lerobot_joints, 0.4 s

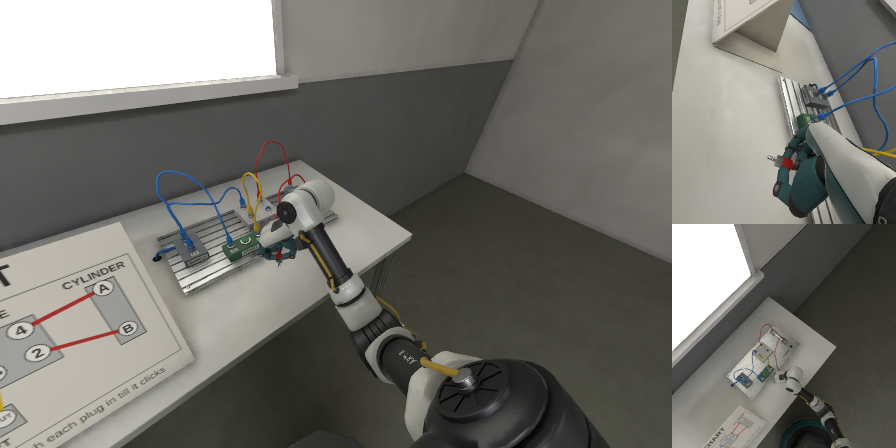R joints 33 21 106 42 -103 -36, 530 -275 45, 2 -14 -99, 65 76 -9, 1, tips 17 35 105, 19 59 108, 7 43 67, -9 40 59, -21 40 54. Torso joints 259. Base. Head -41 36. Camera 112 -60 565, 55 -53 -65, -65 -76 7
{"j1.pos": 33.1, "j2.pos": 20.7, "j3.pos": 106.5, "j4.pos": 42.2, "j5.pos": -103.5, "j6.pos": -35.7, "grip.pos": 1, "thumb_x.pos": 17.5, "thumb_y.pos": 35.4, "thumb_z.pos": 105.0, "index_x.pos": 18.9, "index_y.pos": 58.8, "index_z.pos": 107.7, "middle_x.pos": 6.7, "middle_y.pos": 43.2, "middle_z.pos": 66.7, "ring_x.pos": -9.4, "ring_y.pos": 39.8, "ring_z.pos": 59.2, "little_x.pos": -21.0, "little_y.pos": 39.5, "little_z.pos": 53.6, "t1.pos": 258.6, "forward.pos": 0.0, "left.pos": 0.0, "turn_left.pos": 0.0, "pan.pos": -41.0, "tilt.pos": 35.5}

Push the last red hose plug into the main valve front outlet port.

{"j1.pos": 36.1, "j2.pos": 32.1, "j3.pos": 100.4, "j4.pos": 58.2, "j5.pos": -93.2, "j6.pos": -52.6, "grip.pos": 0, "thumb_x.pos": 20.1, "thumb_y.pos": 54.5, "thumb_z.pos": 93.9, "index_x.pos": 22.5, "index_y.pos": 38.4, "index_z.pos": 93.7, "middle_x.pos": 6.7, "middle_y.pos": 43.2, "middle_z.pos": 64.2, "ring_x.pos": -9.5, "ring_y.pos": 40.8, "ring_z.pos": 57.6, "little_x.pos": -21.0, "little_y.pos": 40.6, "little_z.pos": 51.9, "t1.pos": 258.6, "forward.pos": -0.1, "left.pos": 0.0, "turn_left.pos": 0.0, "pan.pos": -40.9, "tilt.pos": 35.6}
